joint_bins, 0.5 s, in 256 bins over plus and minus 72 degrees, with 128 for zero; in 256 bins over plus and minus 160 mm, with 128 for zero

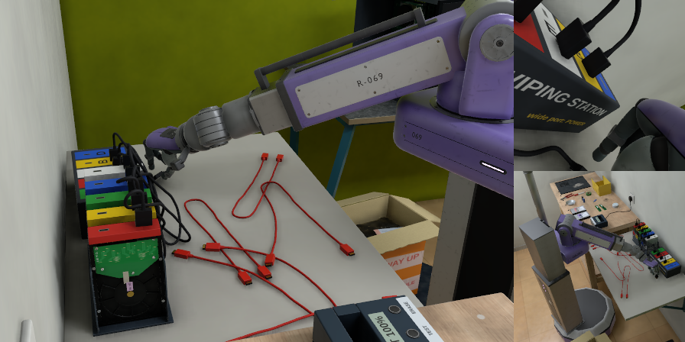R joints 49 65 43 -69 -26 67, 405 -528 37, -8 -41 -91, 41 -84 34, 8, tips 15 28 122, 15 66 123, 7 37 87, -8 32 78, -18 32 70. Torso joints 705. Base. Camera 912 567 604, -52 -74 -43, -82 57 2

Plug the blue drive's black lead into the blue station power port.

129 126 135 124 130 132 19 128 129 128 128 127 128 128 128 128 128 128 128 128 128 128 128 128 128 128
